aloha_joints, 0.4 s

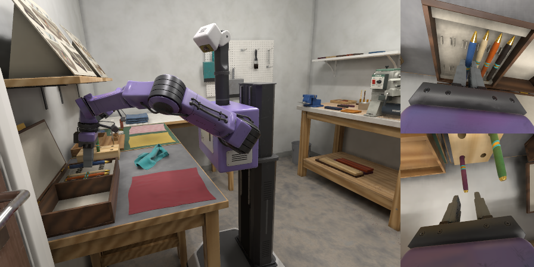R joints 135 55 55 103 -86 -49 54, 654 -238 174, 80 19 -57, -23 97 0, 34. L joints 127 12 54 71 -29 -87 74, 604 73 85, 17 1 -98, -6 100 0, 12. Torso joints 575. Base. Camera 368 905 376, -22 -94 -26, -97 24 -5
[2.209, 0.213, 0.936, 1.248, -0.508, -1.527, 1.296, 0.13, 2.352, 0.965, 0.965, 1.791, -1.499, -0.847, 0.941, 0.36, 0.575, 0.000, 0.000, 0.000]

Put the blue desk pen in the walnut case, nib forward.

[2.190, 0.214, 0.922, 1.266, -0.537, -1.483, 1.291, 0.07, 2.316, 0.935, 0.958, 1.761, -1.529, -0.808, 0.946, 0.36, 0.575, 0.000, 0.000, 0.000]
